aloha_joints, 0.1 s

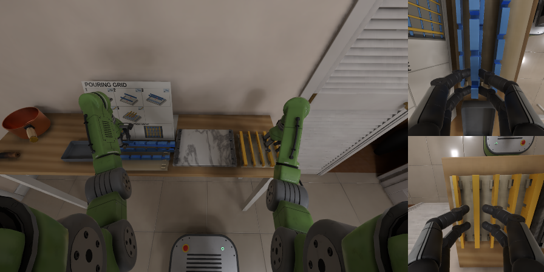R joints 16 7 43 66 67 -156 -38, 529 -323 68, 1 -1 -100, 0 100 -1, 22, tips 18 -19 146, 18 19 146, -18 19 146, -18 -19 147. L joints 23 10 53 48 125 141 102, 539 396 75, 1 1 -100, -100 0 -1, 7, tips 18 9 146, 18 -14 147, -18 -13 146, -18 10 145. Torso joints 758. Base. Camera 108 1 716, 60 1 -80, 1 -100 0
[0.407, 0.174, 0.926, 0.830, 2.178, 2.468, 1.779, 0.06, 0.018, 0.009, 0.146, 0.018, -0.014, 0.147, -0.018, -0.013, 0.146, -0.018, 0.010, 0.145, 0.274, 0.119, 0.755, 1.158, 1.172, -2.730, -0.672, 0.17, 0.018, -0.019, 0.146, 0.018, 0.019, 0.146, -0.018, 0.019, 0.146, -0.018, -0.019, 0.147, 0.758, 0.000, 0.000, 0.000]

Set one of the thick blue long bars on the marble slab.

[0.316, 0.046, 1.010, 0.904, 2.121, 2.553, 1.806, 0.00, 0.018, -0.018, 0.129, 0.018, 0.025, 0.122, -0.018, 0.026, 0.121, -0.018, -0.026, 0.121, 0.274, 0.118, 0.756, 1.159, 1.173, -2.730, -0.671, 0.18, 0.018, -0.019, 0.147, 0.018, 0.019, 0.146, -0.018, 0.019, 0.146, -0.018, -0.019, 0.146, 0.758, 0.000, 0.000, 0.000]
